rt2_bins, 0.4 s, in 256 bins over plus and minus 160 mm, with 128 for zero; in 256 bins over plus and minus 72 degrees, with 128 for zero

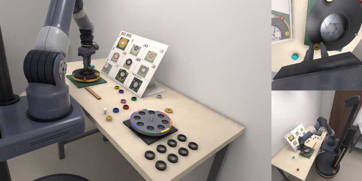R 394 386 59, 0 0 -100, -87 -49 0, 24. Base. Camera -109 -676 468, 59 68 -43, 78 -61 9

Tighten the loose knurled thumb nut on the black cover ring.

0 129 127 128 128 128 59 166 128 128 128
